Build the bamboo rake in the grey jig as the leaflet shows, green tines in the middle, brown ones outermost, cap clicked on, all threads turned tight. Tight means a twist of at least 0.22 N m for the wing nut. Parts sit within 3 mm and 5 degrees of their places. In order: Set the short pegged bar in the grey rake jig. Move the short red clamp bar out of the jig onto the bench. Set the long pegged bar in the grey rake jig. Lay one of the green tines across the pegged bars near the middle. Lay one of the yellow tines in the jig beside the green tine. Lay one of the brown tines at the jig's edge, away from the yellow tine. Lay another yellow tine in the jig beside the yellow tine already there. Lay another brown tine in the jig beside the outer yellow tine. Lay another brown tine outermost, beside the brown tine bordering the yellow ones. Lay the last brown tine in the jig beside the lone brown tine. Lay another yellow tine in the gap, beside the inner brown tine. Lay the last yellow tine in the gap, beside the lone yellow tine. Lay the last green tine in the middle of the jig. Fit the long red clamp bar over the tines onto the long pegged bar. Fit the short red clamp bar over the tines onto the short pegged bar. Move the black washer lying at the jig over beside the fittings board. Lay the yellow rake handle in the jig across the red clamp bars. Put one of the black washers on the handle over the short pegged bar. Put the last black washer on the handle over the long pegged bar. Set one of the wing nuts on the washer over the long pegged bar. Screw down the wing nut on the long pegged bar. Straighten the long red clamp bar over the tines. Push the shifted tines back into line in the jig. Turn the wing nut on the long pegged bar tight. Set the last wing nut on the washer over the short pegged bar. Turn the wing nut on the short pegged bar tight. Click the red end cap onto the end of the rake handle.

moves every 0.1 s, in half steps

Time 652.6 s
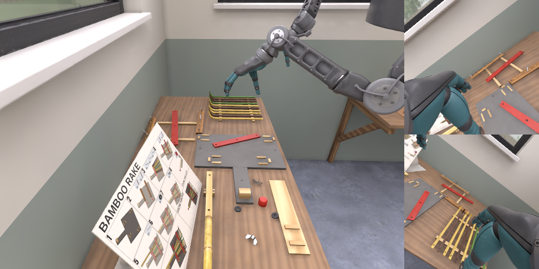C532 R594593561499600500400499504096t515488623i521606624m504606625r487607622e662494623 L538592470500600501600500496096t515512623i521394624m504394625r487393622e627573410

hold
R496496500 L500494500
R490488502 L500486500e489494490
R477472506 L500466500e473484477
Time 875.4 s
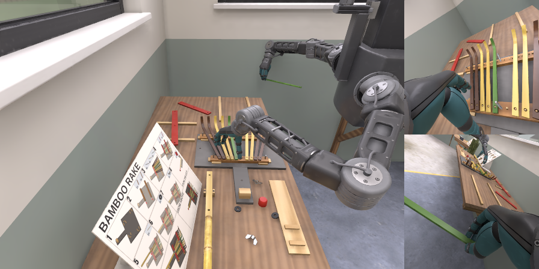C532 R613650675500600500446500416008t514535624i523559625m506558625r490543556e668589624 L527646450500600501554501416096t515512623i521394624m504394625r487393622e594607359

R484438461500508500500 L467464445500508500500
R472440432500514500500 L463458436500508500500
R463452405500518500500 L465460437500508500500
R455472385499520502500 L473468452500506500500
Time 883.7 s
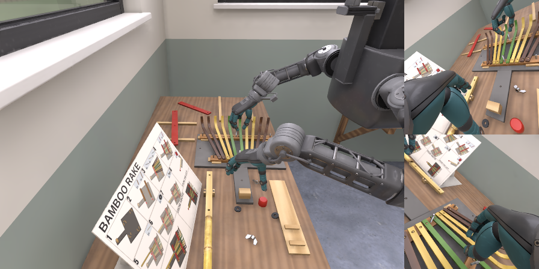C532 R541640481500600500402500480017t515531624i523562625m507563625r490540566e584621571 L537635394499600501571501429096t515512623i521394624m504394625r487393622e635602342

B500500529
hold
hold
hold
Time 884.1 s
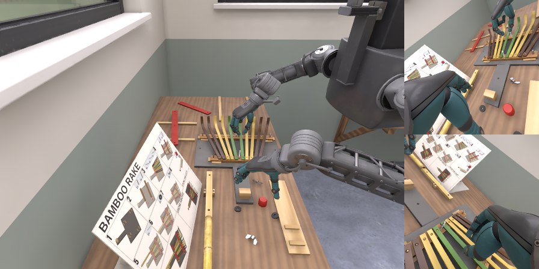C532 R541640475500600500403500475017t515531624i523562625m507563625r490540566e579621567 L541635387499600501574501433096t515512623i521394624m504394625r487393622e642602340

hold
hold
R490502506t500491500i500509500m500508500
R476504517500502500500t500487500i500514500m500513500
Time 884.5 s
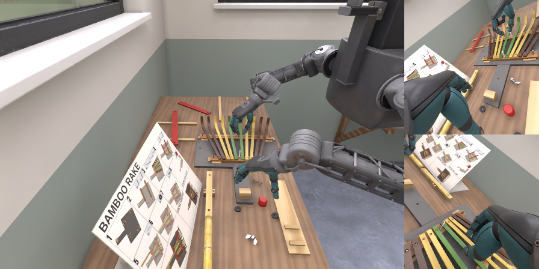C532 R541640476500600500403500475021t515529624i523564625m507565625r490540566e580621568 L541635388499600501574501433096t515512623i521394624m504394625r487393622e641602340

R452508532500504500500
R430512545500504500500t500494500
R409518559500506500500
R396520568500506500500
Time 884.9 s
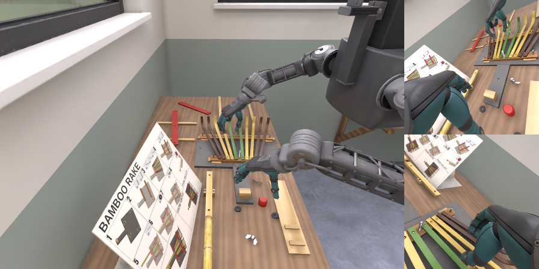C532 R528643484500600500402500478043t515518624i523576625m507576626r490540566e581620573 L541635388499600501574501433096t515512623i521394624m504394625r487393622e642602340

R389520573500506500500
R386520574499506502500e501482521
R386520574499508502500
R387520572499508502500
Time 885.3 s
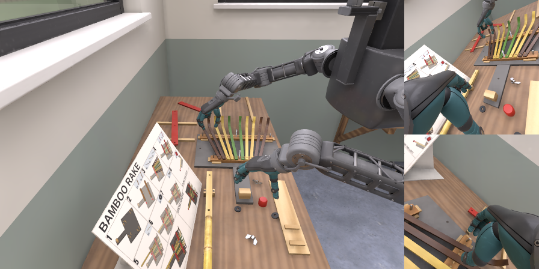C532 R505647500500600500402500483044t515517624i523576625m507576626r490540566e582617577 L541635388499600501574501433096t515512623i521394624m504394625r487393622e642602340

R388522571500508500500
R388520571499508502500
R389522572499506502500
R391522573499506502500
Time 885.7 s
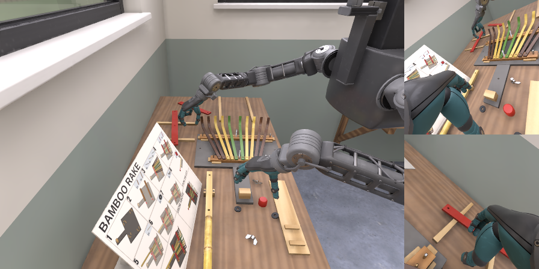C532 R482652515500600500401500488044t515517624i523576625m507576626r490540566e578614573 L541635388499600501574501433096t515512623i521394624m504394625r487393622e642602340

R403522563500506500500
R418522550501506503500
R443520532501504503500
R468518519
